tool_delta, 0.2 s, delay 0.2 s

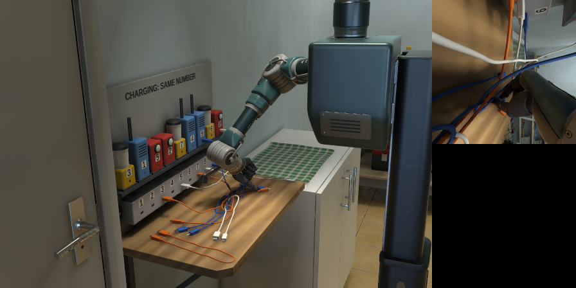R 108 609 1475, 64 77 5, -7 0 100, 0, tips 14 39 125, 16 55 126, 6 44 65, -10 42 58, -22 41 53. Base. Camera 625, -1 29 96, 100 3 0

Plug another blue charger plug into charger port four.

R495517489487501485500t501508498i501493498m500500501r500500500l501499501 B500500500
